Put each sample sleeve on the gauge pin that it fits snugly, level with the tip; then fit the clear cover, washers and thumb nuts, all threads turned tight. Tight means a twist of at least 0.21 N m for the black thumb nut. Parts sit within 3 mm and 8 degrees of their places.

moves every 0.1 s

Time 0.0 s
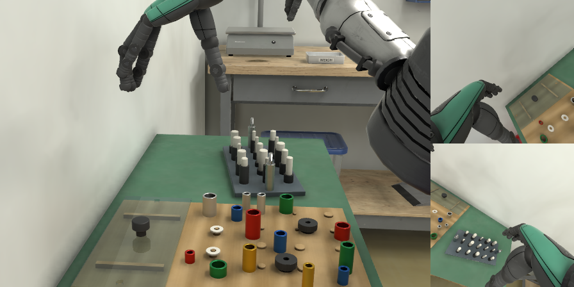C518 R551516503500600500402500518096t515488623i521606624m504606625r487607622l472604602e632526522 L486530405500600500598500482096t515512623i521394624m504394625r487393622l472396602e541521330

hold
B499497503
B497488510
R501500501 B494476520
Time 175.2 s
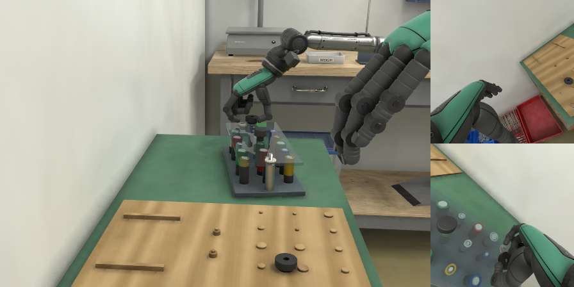C518 R517582537501600500400501498024t518519607i517572608m506543574r490540566l478539560e625538549 L541533347500600500600500499096t515512623i521394624m504394625r487393622l472396602e612532295

R501500494
R516499501t500503499
R516498511t499501500
R506499516t498499500
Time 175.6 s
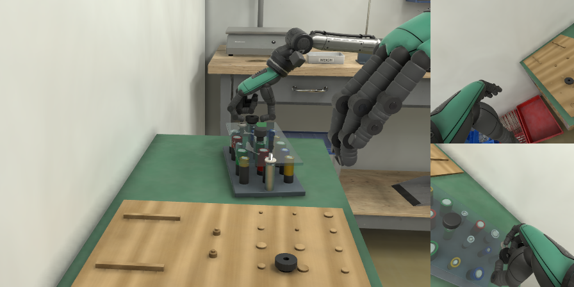C518 R521581539500600500400500498021t518522606i517573608m506543574r490540566l478539560e628540549 L541532347500600500600500499096t515512623i521394624m504394625r487393622l472396602e612532295

R500501511
R499500504t499499500
hold
hold
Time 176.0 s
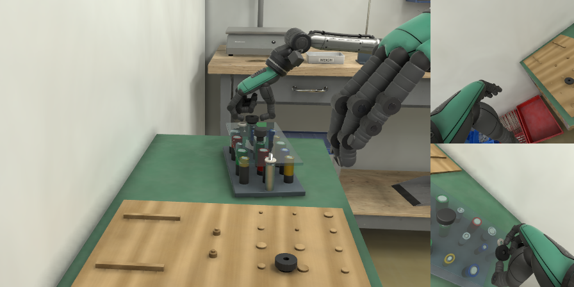C518 R520582541501600500400501498022t516521606i517573608m506543574r490540566l478539560e628540549 L540533347500600500600500499096t515512623i521394624m504394625r487393622l472396602e612532295

hold
R500500500
Rt501505500i501495500
hold
Ri501495500
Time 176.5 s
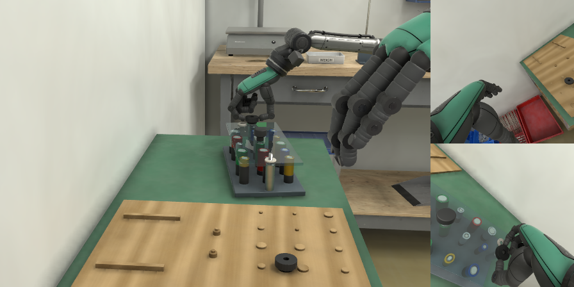C518 R520582541501600500400501498019t517523606i517570608m506543574r490540566l478539560e628540549 L540533347500600500600500499096t515512623i521394624m504394625r487393622l472396602e612532295

Rt500498500i500499500
Rt500504498i501494497m500500499r500500499l500501499
Rt501511496i502488494m500500497r500500497l501500497
Rt501516494i503484492l501501497
Ri502485493m500500497r500500497
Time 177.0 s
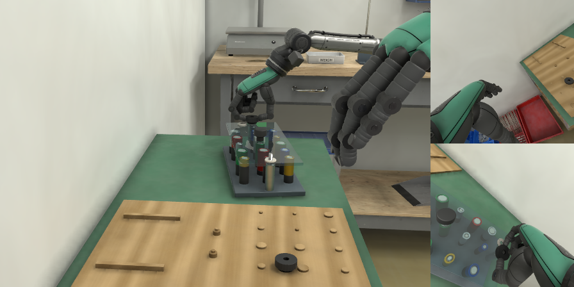C518 R520582541501600500400501498015t517526606i518568607m506543571r490540563l479539557e628540549 L540533347500600500600500499096t515512623i521394624m504394625r487393622l472396602e612532295

R500499500500504500500t501516494i503483493m500500497r500500497l501501498
R500499500500511501500t501512496i502487495m500500497r500500497l500500498
R501499500500516501500t500507498i501491497m500500497r500500497l500500498
R501500500500519500500i501492497m500500497r500500497l500500498
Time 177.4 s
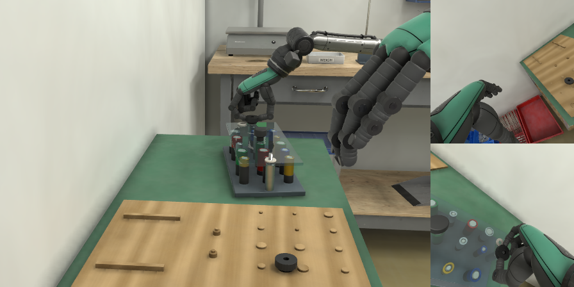C518 R520582541500600500401500515015t517526606i517568608m506544567r490540560l479540554e629540549 L540533347500600500600500499096t515512623i521394624m504394625r487393622l472396602e612532295

R501500500500519500500t501506498m500500497l500501498
R501500500500519500500t501508497i502491496m500500497r500501497l500501498
R501499500500514500500l500501498
R501499500500507500500t501510496i502489495m500501498
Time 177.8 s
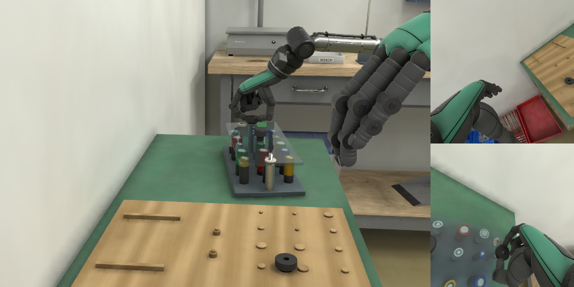C518 R521582542501600500408500538015t517526606i518568608m506544564r490541557l478541552e627540549 L540533347500600500600500499096t515512623i521394624m504394625r487393622l472396602e612532295

Ri501488495r500501499l500501499
Rt501511496m500501499
Rt501513495i502486493r499502499
R501499500500505500500t501516494i503484492
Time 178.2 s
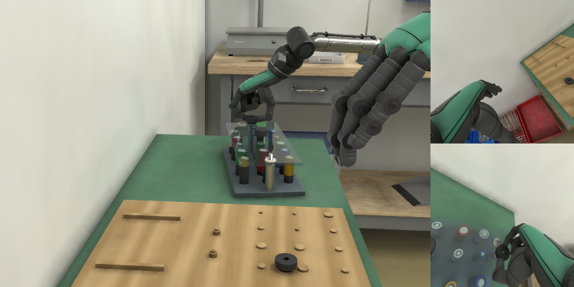C518 R521582542501600500408501540016t517526606i517568608m506545563r490542556l478542551e627539549 L540533347500600500600500499096t515512623i521394624m504394625r487393622l472396602e612532295

R501500500500514500500
R501500500500521500500t502517493i504482491
R501500500500523500500t502515494i503484492
R501500500500523501500t501511496i501488495m500501499r500501499
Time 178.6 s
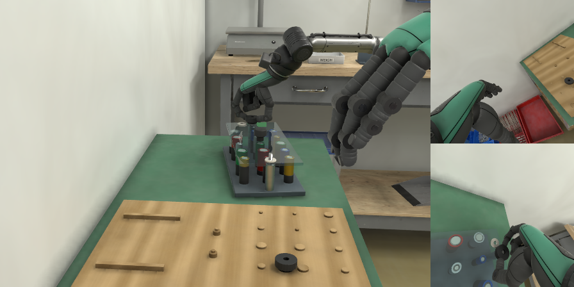C518 R521582542501600500421501562015t517526606i519567608m506545563r490543556l478542551e623537548 L540533347500600500600500499096t515512623i521394624m504394625r487393622l472396602e612532295

R501500499500523500500i500487495e485489498
R501500500500523500500t501509497i502489496 Le499502500
R502500500500524500500e482490497
R502500500500524500500t501511496i502488495 Le498503501
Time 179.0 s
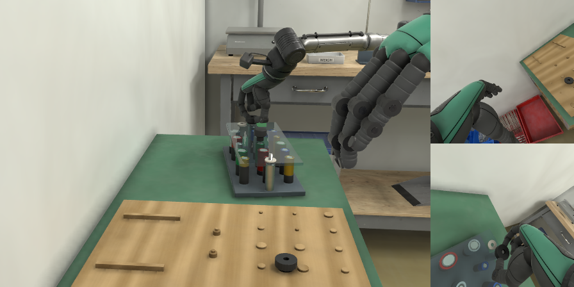C518 R521582541500600500451500587016t518526607i518567608m506546562r490543555l478542551e616534547 L540533347500600500600500499096t515512623i521394624m504394625r487393622l472396602e612533295

R501500499500523500500t501512496i502487494e481488495
R501500499500518500500t501511496 Le499502500
R501500500500509500500t501512496
Rt501514495i501485493
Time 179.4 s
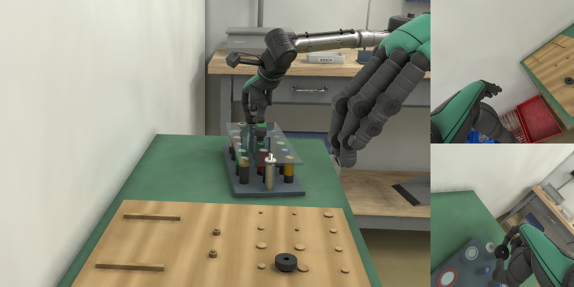C518 R521582541500600500471500596016t517526606i519567608m506546562r490543555l478542551e610531545 L540533347500600500600500499096t515512623i521394624m504394625r487393622l472396602e612533295

Rt501516494i501484492
Rt502518493i503482491
Rt501509497i502490496
Rt499500500i501500500
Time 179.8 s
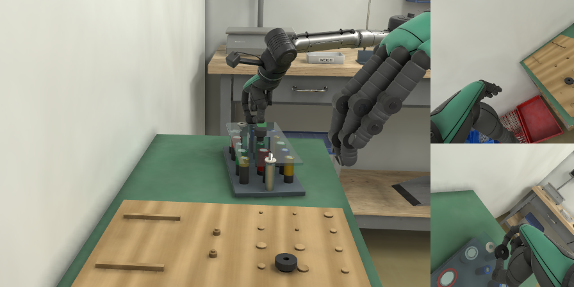C518 R521582541500600500470500596016t518526607i519567608m506546562r490543555l478542551e610531545 L540533347500600500600500499096t515512623i521394624m504394625r487393622l472396602e612533295

Rt499499500i499501500
Rt499498500i499502500
Rt500497500i500502500
Rt500497501i500502500
Rt500496500i500503500
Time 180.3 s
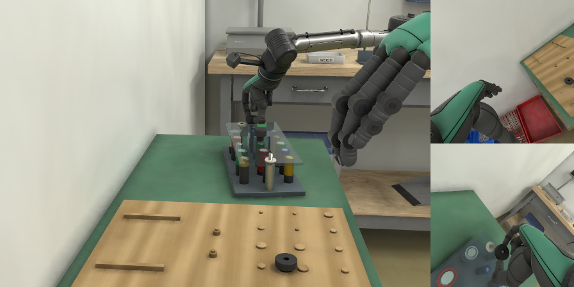C518 R521582541500600500470500595021t517522607i518570609m506546562r490543555l478542551e610531545 L540533347500600500600500499096t515512623i521394624m504394625r487393622l472396602e612533295

Rt500498499i499503499m500499504r500498504l501498502
Rm500499506l500499503
Rm500498508r500498507l501498506
R500499500500489500500i499500500m500499508r500500504l500499504
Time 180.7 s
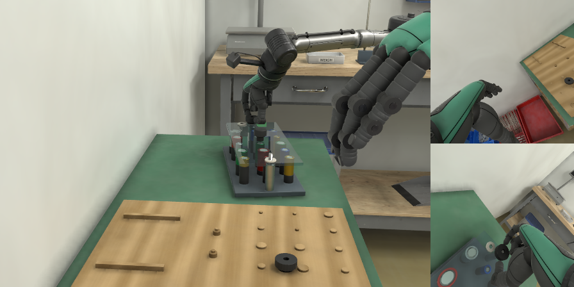C518 R521582541500600500470500595023t517520606i517573608m506544568r490541560l478540554e610531545 L540533347500600500600500499096t515512623i521394624m504394625r487393622l472396602e612533295

R499499500500469499500r500500502
R500499501500454499500r500500502l500500502
R500500501500449500500m500500501
R500500500499449500500m500500501r500500502
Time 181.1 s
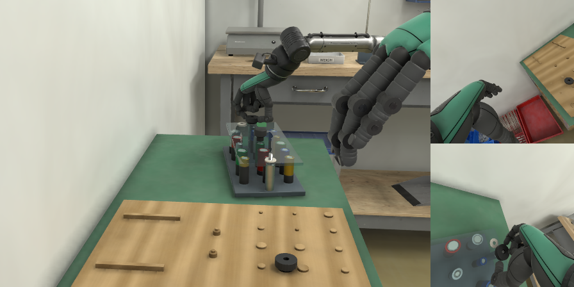C518 R521582542501600500423501563023t517520606i516573608m506544573r490541564l478539558e623537548 L540533347500600500600500499096t515512623i521394624m504394625r487393622l472396602e612533295

R499500500499449500500r500500502l501500501
R499499501500449501500l501500501
R499499501500450501500
R499500501499451500500r500499501l500500501
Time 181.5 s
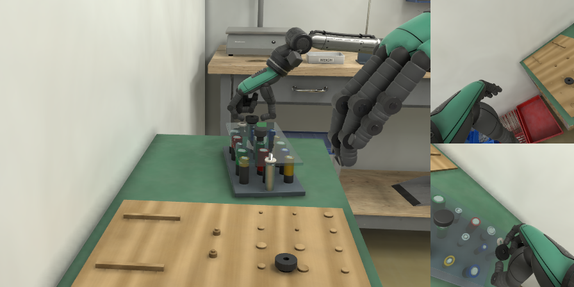C518 R521582541501600501400501494023t517520606i516573608m506544574r490541565l479539559e628540549 L540533347500600500600500499096t515512623i521394624m504394625r487393622l472396602e612533295

R499500500499450499500
R498500499499459500500e477487498
R499499499500478501500 Le500500500
Re496496500
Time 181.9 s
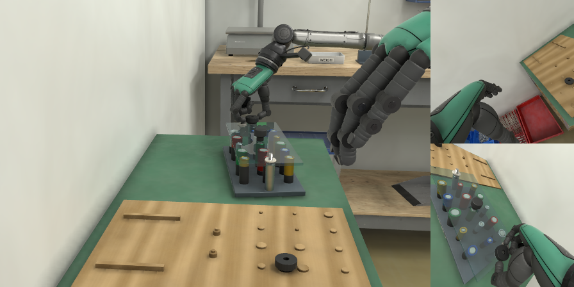C518 R520581541500600501419501442023t517520606i516573608m506544574r490540566l479539560e621536548 L540532347500600500600500499096t515512623i521394624m504394625r487393622l472396602e612532295

Le498504502
hold
R500502500
R499499500
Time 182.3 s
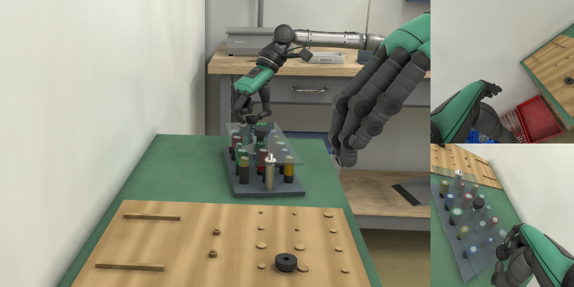C518 R520582541500600501419501441023t517520606i516573608m506544574r490540566l479539560e621537548 L540533347500600500600500499096t515512623i521394624m504394625r487393622l472396602e611533295

Rt500505501i501495500
hold
R500499500t500504500i501495500
Rt500502500
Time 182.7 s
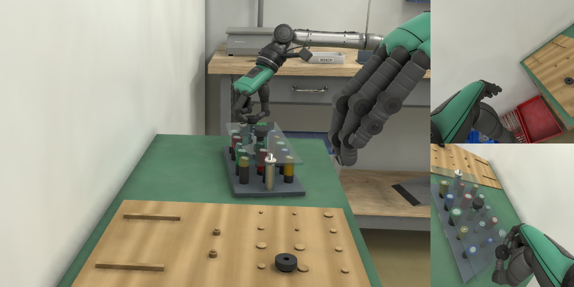C518 R520581541500600501419501441017t517524607i517569608m506544574r490540566l479539560e621537548 L540533347500600500600500499096t515512623i521394624m504394625r487393622l472396602e611533295

Rt500503498i501495498m500500499r500500499l500500499
Rt500509496i501489495m500500497r500500497l500500497
Rt501515494i503484492l501500497
Rm500500497r500500497
R501499500500503500500t501517494i503483492m500500497r500500497l501501498
